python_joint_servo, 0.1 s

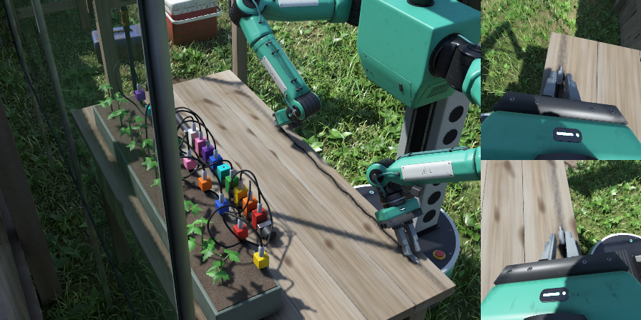R joints 98 14 -127 116 89 -100 11, 420 -177 29, 0 -71 -71, -100 1 -1, 19. L joints 99 67 -131 124 52 -101 -26, 424 492 29, 1 71 -71, 100 -1 0, 19. Torso joints 589. Base. Camera 1281 1196 1123, -36 -70 -61, -88 47 -1
right.servo_j([1.705, 0.246, -2.211, 2.019, 1.560, -1.739, 0.188])
right.gripper.move(0.019)
left.servo_j([1.730, 1.163, -2.294, 2.158, 0.905, -1.757, -0.461])
left.gripper.move(0.019)
torso.move(0.589)
base.move(0.000, 0.000, 0.000)

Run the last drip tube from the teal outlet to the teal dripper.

right.servo_j([1.689, 0.246, -2.225, 2.012, 1.541, -1.729, 0.190])
left.servo_j([1.671, 1.174, -2.249, 2.146, 0.876, -1.757, -0.469])
torso.move(0.590)
